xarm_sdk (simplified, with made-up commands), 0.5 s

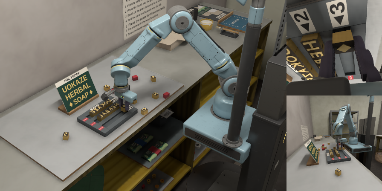R 419 374 66, -1 1 -100, -100 1 1, 26. Camera -496 1366 1064, 51 -64 -57, -78 -62 0
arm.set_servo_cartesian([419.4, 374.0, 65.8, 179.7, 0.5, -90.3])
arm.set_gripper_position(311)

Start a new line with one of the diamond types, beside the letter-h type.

arm.set_servo_cartesian([419.0, 372.3, 51.8, 179.8, 0.3, -90.1])
arm.set_gripper_position(6)
